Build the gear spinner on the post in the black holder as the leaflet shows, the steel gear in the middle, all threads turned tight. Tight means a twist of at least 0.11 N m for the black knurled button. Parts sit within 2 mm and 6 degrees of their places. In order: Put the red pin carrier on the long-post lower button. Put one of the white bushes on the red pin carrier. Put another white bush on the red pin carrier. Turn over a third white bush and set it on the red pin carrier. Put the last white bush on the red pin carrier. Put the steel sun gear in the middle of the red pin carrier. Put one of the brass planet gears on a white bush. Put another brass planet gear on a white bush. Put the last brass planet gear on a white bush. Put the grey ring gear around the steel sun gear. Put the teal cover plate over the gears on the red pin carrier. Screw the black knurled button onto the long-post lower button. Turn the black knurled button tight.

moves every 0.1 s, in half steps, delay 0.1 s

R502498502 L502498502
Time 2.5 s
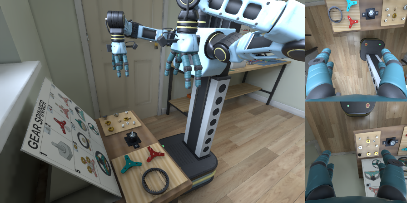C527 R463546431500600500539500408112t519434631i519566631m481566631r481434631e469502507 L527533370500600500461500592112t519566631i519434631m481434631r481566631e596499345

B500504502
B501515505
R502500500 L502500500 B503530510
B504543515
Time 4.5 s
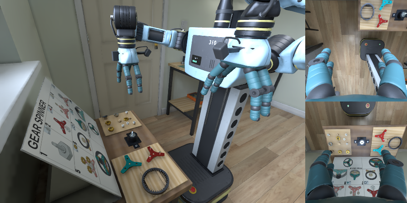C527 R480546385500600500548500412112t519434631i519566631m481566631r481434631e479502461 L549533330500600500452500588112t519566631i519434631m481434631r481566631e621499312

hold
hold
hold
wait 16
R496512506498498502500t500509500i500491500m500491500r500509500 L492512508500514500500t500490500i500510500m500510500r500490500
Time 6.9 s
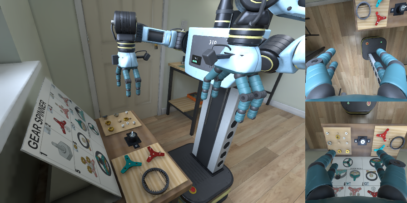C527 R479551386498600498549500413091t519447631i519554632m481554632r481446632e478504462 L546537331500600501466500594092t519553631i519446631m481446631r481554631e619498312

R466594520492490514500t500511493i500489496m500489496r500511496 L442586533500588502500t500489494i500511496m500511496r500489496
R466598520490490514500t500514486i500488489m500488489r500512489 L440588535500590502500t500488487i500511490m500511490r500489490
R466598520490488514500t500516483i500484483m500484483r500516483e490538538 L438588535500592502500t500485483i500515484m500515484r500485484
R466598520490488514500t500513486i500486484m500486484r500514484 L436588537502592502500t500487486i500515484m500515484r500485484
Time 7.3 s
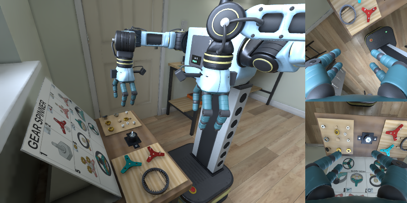C527 R473565388491599494554500416060t519464621i519540625m481540625r481460625e476510467 L538551336501600500511500599062t519537622i519460626m481460626r481540626e610495311

R468600520490488514500t500509491i500489488m500489488r500511488 L434586537502592504500t500490490i500512487m500512487r500489487
R468600520490490514500t500508495i500491492m500491492r500509492 L432586537502590504500t500493495i500508491m500508491r500492491
R472600520490490514500t500510498i500492496m500492496r500508496 L432586537502588504500t500498498i500506495m500506495r500494495
R476600516492492512500t500505500i500491498m500491498r500509498 L432584537500588504500t500498499i500502498m500502498r500497498
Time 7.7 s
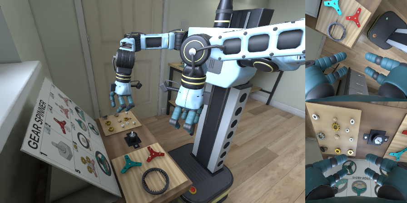C527 R468581390484598488559500419032t519477609i519525611m481525611r481475611e475516472 L527564341501600500556499583034t519524610i519475610m481475610r481526610e597493310

R482596514494494510500t500505500i500491499m500491499 L432584539500586502500t500498499
R488582510t500503500i500494499m500494499r500506499e504532504 L432584539500586502500t500495498i500504498m500504498r500496498e400522521
R494562506496498504500t500503499i500498498m500498498r500503498e504522500 L430582541502586502500t500499500i500501500m500501500r500499500e400526527
R498538504t500506497i500494496m500494496r500507496 L430584541502584504500i500501500m500501500
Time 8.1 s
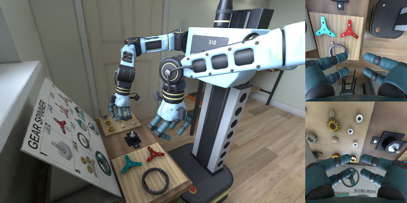C527 R464595392480597485561500421017t519484609i519517609m481517609r481483609e476523475 L517577346502600500587499550027t519521608i519477609m481477609r481522609e582495312

Rt500501500i500499500m500499500r500501500 L434584541502580504500
Rt500499501 L442588535500570504500
L454590530500556504500
L470582520500538504500
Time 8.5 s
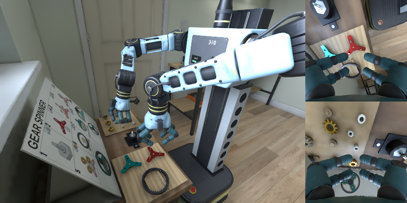C527 R464599392480597484562500421013t519485609i519515608m481515608r481485608e476524475 L507590352501600500599499511029t519522609i519477609m481477609r481523609e568501317

R502500500 L484566512500522502500
L492542506
hold
L500508502500502502500
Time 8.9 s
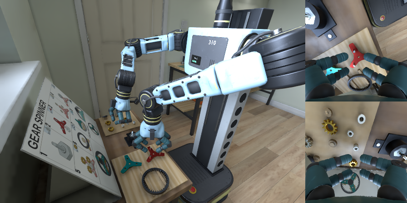C527 R464599392480597484562500421014t519485609i519515609m481515609r481484609e476524475 L504600354501600500600499499029t519522609i519477609m481477609r481523609e561507320

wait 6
R502498502
L502498502
Le498494502
R502498502
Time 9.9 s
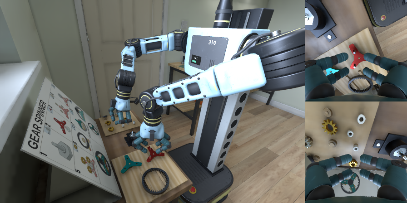C527 R464599392480597484562500421014t519485609i519515609m481515609r481484609e476524475 L504601354500600500600500498029t519522609i519477609m481477609r481523609e561508320

hold
hold
hold
R504510502 L502506496
R506520504 L500514494
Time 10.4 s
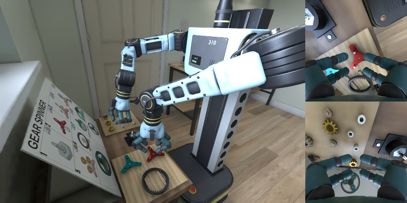C527 R464599392480597484562500421014t519485609i519515609m481515609r481484609e476524475 L504601354500600500600500498029t519522609i519477609m481477609r481523609e561507320

R506528504 L500522494500498500500
R504528504 L500524496
R502520502 L500526498
R502512502 L502524500
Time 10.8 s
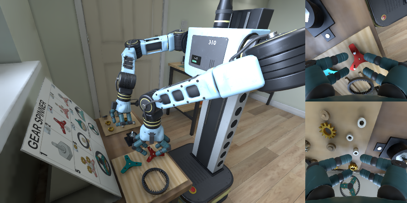C527 R465602393480597484562500421014t519485609i519515609m481515609r481484609e476526475 L504603353500600500600500499029t519522609i519477609m481477609r481523609e560509320

L502518502
hold
hold
hold
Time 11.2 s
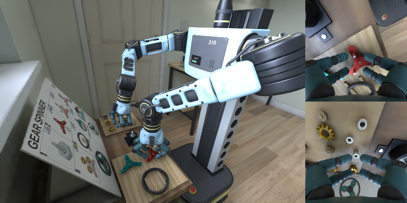C527 R465604393480597484562500421014t519485609i519515609m481515609r481484609e476527475 L504607353500600500600500499029t519522609i519477609m481477609r481523609e560511320

hold
Rt500505500i500495500m500495500r500505500 Lt500495500i500505500m500505500r500495500
hold
Rt500505500r500505500 Lt500495500i500505500m500505500r500495500
Rt500505500i500495500m500495500r500505500 Lt500495500i500505500m500505500r500495500
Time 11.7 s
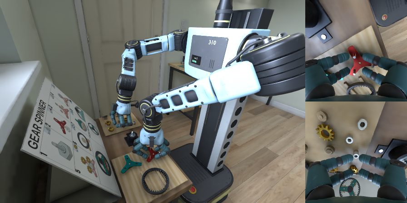C527 R465604393480597484562500421008t519488609i519512609m481512609r481487609e476527475 L504607353500600500600500499022t519519609i519481609m481481609r481520609e560511321

Rt500505500i500495500m500495500r500505500 Lt500495500i500505500m500505500r500495500
Rt500505500r500505500 Lt500495500i500505500m500505500r500495500
R502500502t500501499i500499499r500503500 Lt500495500i500499500m500499500r500495500
Rt500502497i500496497m500499499r500501499 Lt500494500i500499500m500499500r500494500
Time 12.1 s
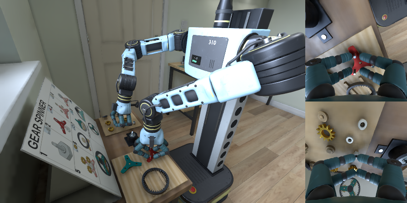C527 R465603393480597484562500421002t519492611i519510610m481507609r481493609e476527475 L504607353500600500600500499012t519513610i519485609m481485609r481515610e560511320

Rt500504496i500494495m500497497r500503497 Lt500494499r500494499
Rt500505496i500492494m500495495r500505495 Lt500494499r500494499
Rm500495496 Lt500494498r500494498
Rm500496497r500504497 Lr500493498
